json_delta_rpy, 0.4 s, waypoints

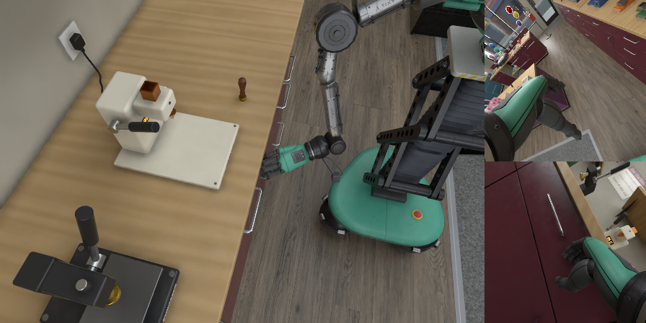R 300 -558 57, 0 -66 -75, 71 -52 47, 44, tips 15 17 125, 22 77 125, 4 77 125, -13 79 121, -28 80 109. L 549 -8 646, 0 0 -100, -100 0 0, 96, tips 15 12 123, 21 -106 124, 4 -106 125, -13 -107 122, -28 -104 102. Camera 777 -509 937, -48 -14 -87, -25 97 -2

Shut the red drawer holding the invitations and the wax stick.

{"right": {"position": {"x": 1.0, "y": 56.5, "z": 17.1}, "rotation": {"roll": 0.3, "pitch": 0.1, "yaw": 0.5}, "grip": 0.59, "thumb": {"thumb_x": 0.0, "thumb_y": -6.8, "thumb_z": -0.1}, "index": {"index_x": 0.0, "index_y": 6.6, "index_z": -0.1}, "middle": {"middle_x": 0.0, "middle_y": 5.9, "middle_z": -0.1}, "ring": {"ring_x": 0.3, "ring_y": 5.9, "ring_z": 0.0}, "little": {"little_x": 0.1, "little_y": 6.1, "little_z": 0.0}}, "left": {"position": {"x": -0.1, "y": 0.4, "z": 0.1}}}
